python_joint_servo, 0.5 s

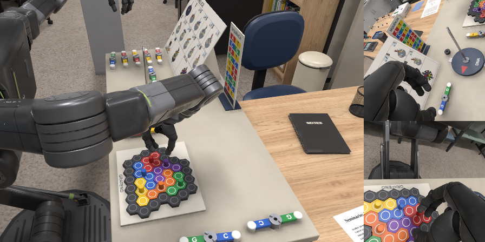R joints 122 40 -123 87 -38 88 77, 440 -214 103, -2 -12 -99, -77 64 -6, 27, tips 15 25 124, 24 67 126, 6 68 125, -10 41 66, -21 39 59. L joints 91 78 -39 112 108 -94 -1, 388 329 284, 0 0 -100, -75 66 0, 27, tips 15 -26 124, 24 -68 125, 6 -68 125, -10 -40 66, -22 -39 59. Torso joints 201. Base. Camera 376 -760 647, 17 75 -64, 98 -21 0
right.servo_j([2.135, 0.692, -2.146, 1.521, -0.669, 1.539, 1.335])
right.gripper.move(0.027)
right.move_thumb(0.015, 0.025, 0.124)
right.move_index(0.024, 0.067, 0.126)
right.move_middle(0.006, 0.068, 0.125)
right.move_ring(-0.010, 0.041, 0.066)
right.move_little(-0.021, 0.039, 0.059)
left.servo_j([1.581, 1.354, -0.682, 1.959, 1.892, -1.635, -0.013])
left.gripper.move(0.027)
left.move_thumb(0.015, -0.026, 0.124)
left.move_index(0.024, -0.068, 0.125)
left.move_middle(0.006, -0.068, 0.125)
left.move_ring(-0.010, -0.040, 0.066)
left.move_little(-0.022, -0.039, 0.059)
torso.move(0.201)
base.move(0.000, 0.000, 0.000)

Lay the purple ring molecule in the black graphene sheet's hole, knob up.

right.servo_j([2.345, 0.905, -2.124, 1.683, -0.646, 1.724, 1.414])
right.move_index(0.024, 0.068, 0.126)
right.move_middle(0.006, 0.068, 0.126)
left.servo_j([1.581, 1.352, -0.683, 1.957, 1.890, -1.635, -0.014])
left.move_thumb(0.015, -0.025, 0.124)
left.move_middle(0.006, -0.069, 0.125)
left.move_little(-0.021, -0.039, 0.059)
